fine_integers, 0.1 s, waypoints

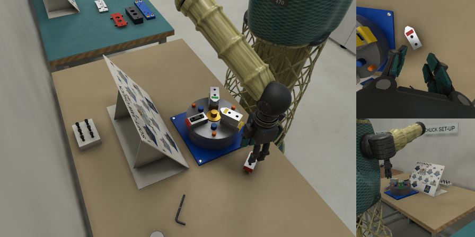R 679 174 137, -1 0 -100, 64 77 0, 50. Base. Camera 1197 246 832, -53 -37 -76, -58 81 1
67930,17440,13709,-10623,-29488,19,4987,0,0,0

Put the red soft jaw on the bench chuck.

68275,18406,9193,-474,-31485,-50,4988,-25,0,13
